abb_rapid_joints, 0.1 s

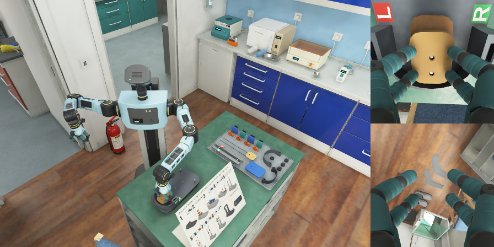R joints 97 115 -73 138 -74 108 130, 252 -401 174, 0 0 -100, 26 97 0, 37, tips 19 -26 131, 19 27 131, -19 27 131, -19 -27 131. L joints 92 21 -97 58 -85 87 84, 595 150 68, -1 0 -100, 68 74 -1, 37, tips 19 26 131, 19 -27 131, -19 -27 131, -19 26 131. Torso joints 691. Base. Camera 1354 271 1314, -74 0 -67, 1 100 -1
T_ROB_R: MoveAbsJ [97.0,115.4,-73.1,138.1,-74.3,107.5,129.8], vmax, fine, tool0;
T_ROB_R: g_MoveTo 37.0;
T_ROB_R: Set_thumb [18.6,-26.5,130.7];
T_ROB_R: Set_index [18.6,26.7,131.4];
T_ROB_R: Set_middle [-18.6,26.7,131.4];
T_ROB_R: Set_ring [-18.6,-26.8,131.4];
T_ROB_L: MoveAbsJ [92.4,21.2,-96.8,58.0,-84.6,86.8,83.9], vmax, fine, tool0;
T_ROB_L: g_MoveTo 37.5;
T_ROB_L: Set_thumb [18.7,26.2,131.2];
T_ROB_L: Set_index [18.6,-27.5,131.4];
T_ROB_L: Set_middle [-18.6,-27.4,131.4];
T_ROB_L: Set_ring [-18.6,26.2,130.9];
Set_torso [691.3];
Set_base [0.0,0.0,0.0];

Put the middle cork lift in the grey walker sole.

T_ROB_R: MoveAbsJ [96.9,115.3,-73.0,138.1,-74.3,107.5,129.9], vmax, fine, tool0;
T_ROB_R: g_MoveTo 37.4;
T_ROB_R: Set_thumb [18.6,-27.4,131.2];
T_ROB_R: Set_ring [-18.6,-26.7,131.4];
T_ROB_L: MoveAbsJ [92.0,21.1,-97.0,57.9,-84.8,86.4,83.9], vmax, fine, tool0;
T_ROB_L: g_MoveTo 22.4;
T_ROB_L: Set_thumb [18.7,9.2,126.1];
T_ROB_L: Set_index [18.6,-1.5,122.4];
T_ROB_L: Set_middle [-18.6,-2.4,122.4];
T_ROB_L: Set_ring [-18.6,2.2,123.0];
Set_base [0.3,0.0,0.0];
